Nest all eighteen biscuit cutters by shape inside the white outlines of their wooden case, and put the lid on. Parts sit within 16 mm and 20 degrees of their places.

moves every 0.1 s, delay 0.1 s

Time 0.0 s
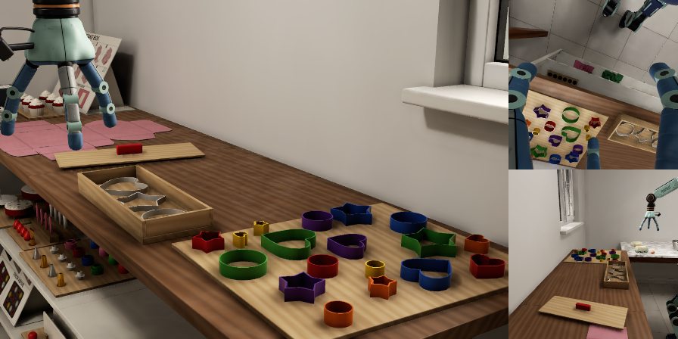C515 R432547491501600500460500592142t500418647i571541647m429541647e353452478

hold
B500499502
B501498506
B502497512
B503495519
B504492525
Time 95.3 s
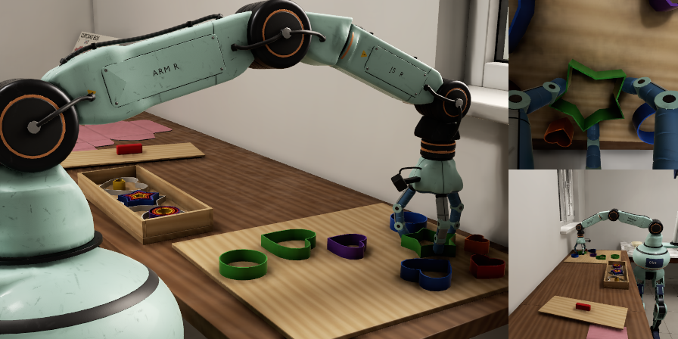C515 R577610555500600500494500600075t500455647i540523647m460523647e502519523

R498478501500499500500i493495499
R489472505t500507499
R478471509499499500500m504496499
R465477515499499500500i495495499m503496499
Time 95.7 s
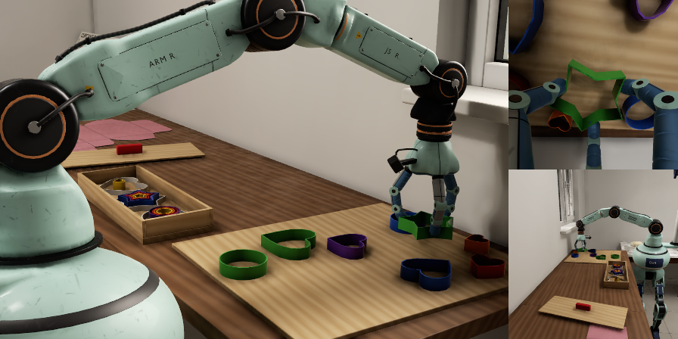C515 R574600557500600500493500600070t500456647i537523647m464522646e500513523

R454485520500498501500i495494499
R446492523500498501500
R444497523500498501500
R443499524
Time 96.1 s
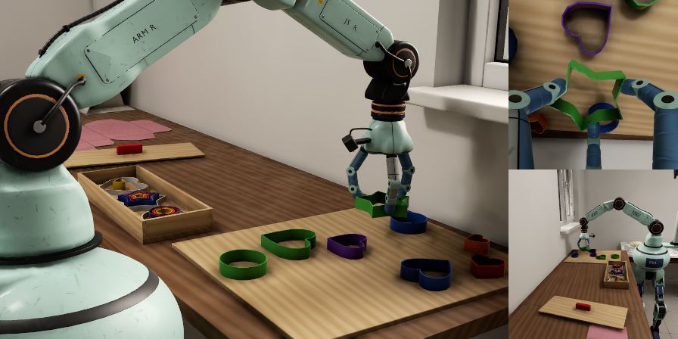C515 R553594565500600500491500600070t500456647i537523647m464522646e487496527

R444499524499498500500i496493499m502495500
R443499524
R443500523500498501500
R443500524
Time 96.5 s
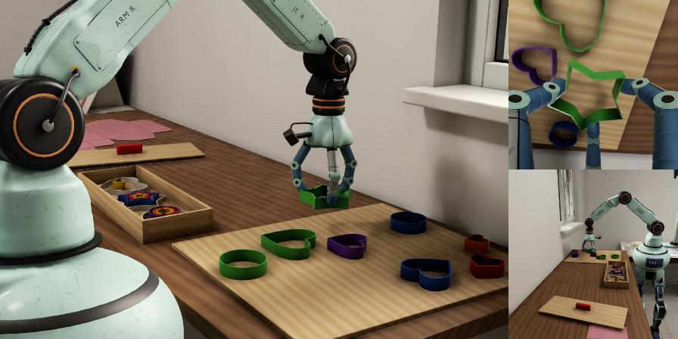C515 R528594576501600500488501599070t500456647i537522647m464521647e472485533

R444499524500498501500
R444499524500498501500
R444500523500498501500
R443500524500498501500
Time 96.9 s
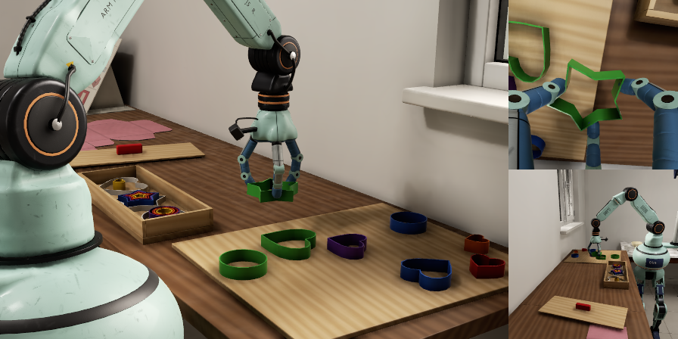C515 R503594586500600500485500599071t500455647i537522647m464521647e458479537

R444500524500498501500
R444500524500498501500
R444500524500498501500
R443500523500498501500i497494499m501495499
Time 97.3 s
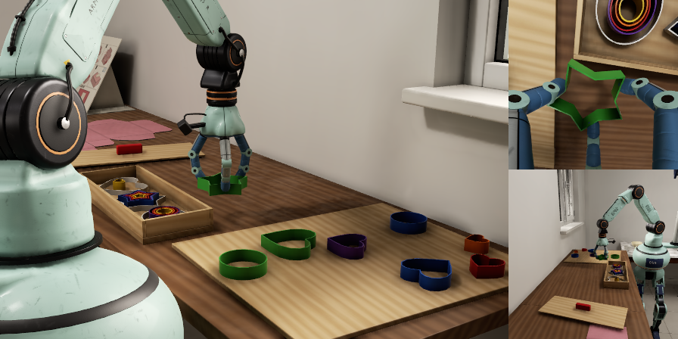C515 R478594597500600500482500598071t500455647i537522647m464521647e445476541

R444500523500498501500
R444500524500498501500
R445500524500498501500
R448502522
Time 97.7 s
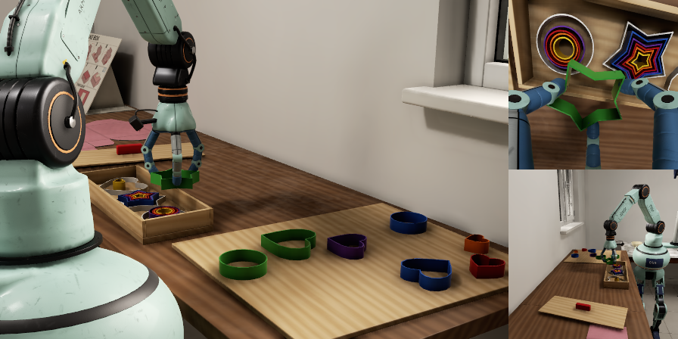C515 R453594607500600499479501598071t500455647i537522647m463521646e433476544

R456506518501499501500
R472511512501499501500
R486514506500499501500
R495509503
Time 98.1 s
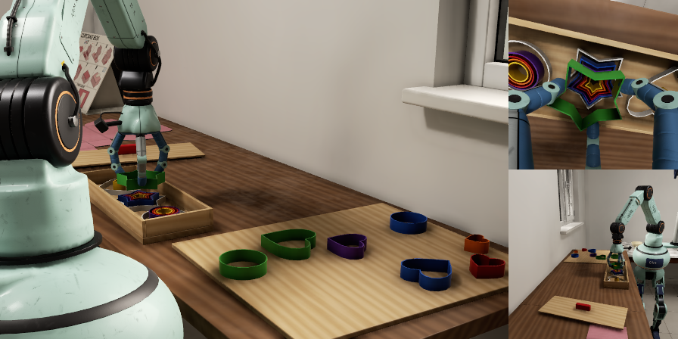C515 R437597613499600499478500598071t500455647i537522646m463521646e425479548

hold
hold
hold
R500503500501498500500
R499507500501496499500
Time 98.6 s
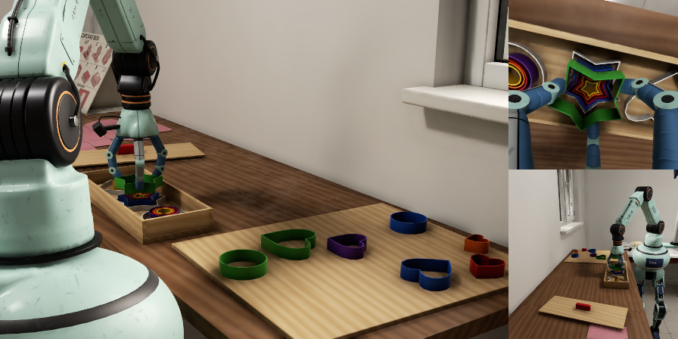C515 R436599614499600499478500597071t500455647i537522646m463521646e425481550

R499508500501497499500
R500507500
R500507499
R500507499
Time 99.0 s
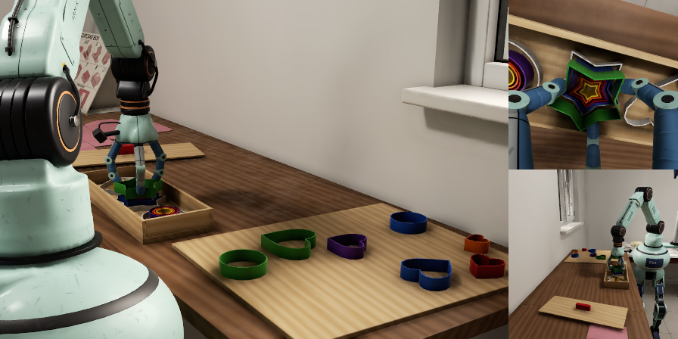C515 R436602614500600501474499596071t500455647i537522646m463521646e424482551

R500506500
R500504501
R500504501
R500504500
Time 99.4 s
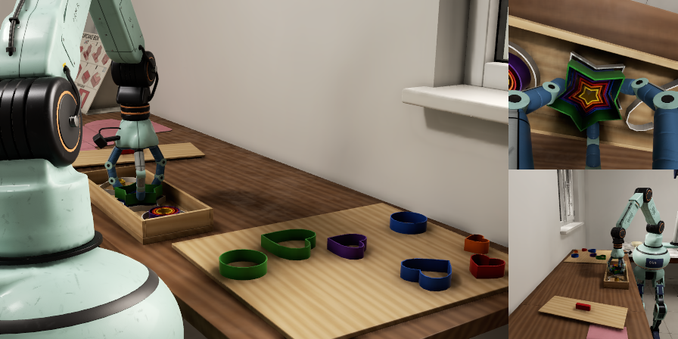C515 R436605614500600501474499597071t500455647i537522646m463521646e425483552

R500504499
R500505499t500506499i498496499m501496499
Rt500502500i499499500m500499500
Rt500499500i501501500m499501500
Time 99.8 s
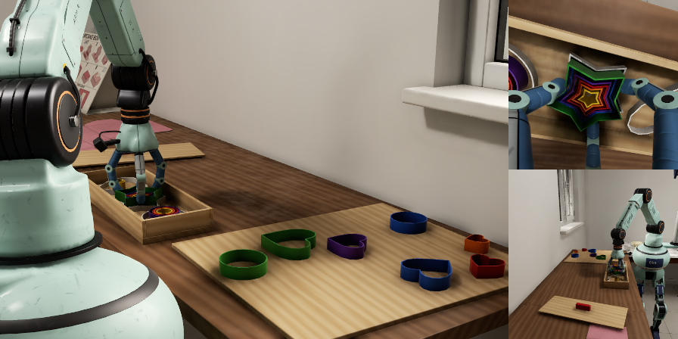C515 R436606614500600501474499597071t500455647i537522646m463521646e425484553

Rt500497500i503501500m497502500
R500501500t500496500i504502500m496502500
hold
Rt500499500i503501500m497502500
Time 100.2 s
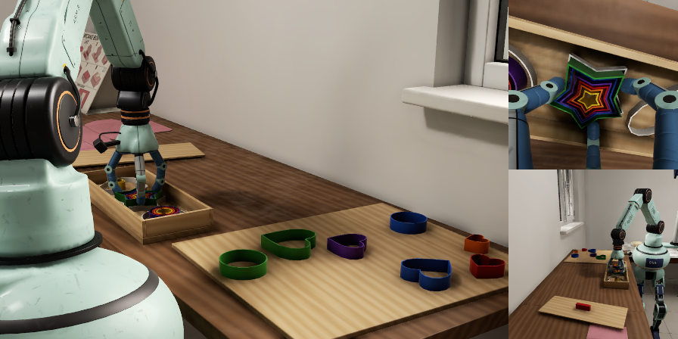C515 R435607614500600501474499597077t500452647i539523646m461523646e425484553

Rm498501500
hold
hold
R501488500500501500500
R503477499
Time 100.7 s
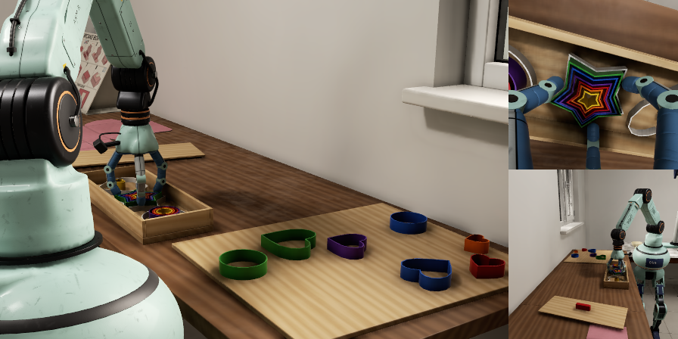C515 R436607614500600501474499597081t500451647i542524646m458524646e425484553

R513473496
R526476494500501499500t500499500i501501500m498501500
R542482491500502499500
R554490488500503499500i501501500m499501500
